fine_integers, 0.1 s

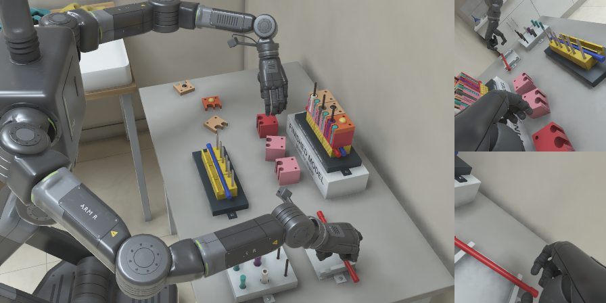R 677 -290 72, 17 5 -98, 96 20 17, 15, tips 17 26 107, 18 69 108, 6 43 74, -10 40 66, -21 40 59. L 577 237 113, 1 -1 -100, -10 100 -1, 72, tips 15 -3 124, 21 -90 125, 4 -91 126, -13 -91 121, -28 -91 108. Base. Camera 381 -965 1037, 5 73 -68, 100 -7 -1
67737,-28956,7235,19147,23580,2236,1520,1733,2583,10678,1760,6864,10804,641,4343,7392,-977,4030,6602,-2097,3953,5915,57749,23676,11265,-1537,31288,-89,7239,1488,-271,12449,2131,-8968,12541,405,-9052,12556,-1275,-9101,12149,-2755,-9127,10850,0,0,0

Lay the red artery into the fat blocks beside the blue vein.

71206,-32147,4682,18913,23336,2398,1576,1731,2575,10679,1746,6868,10825,643,4355,7378,-985,4000,6558,-2142,3950,5847,57753,23700,11245,-1537,31293,-91,7212,1494,-274,12450,2128,-8987,12539,406,-9071,12557,-1280,-9119,12149,-2780,-9235,10810,-5,4,1
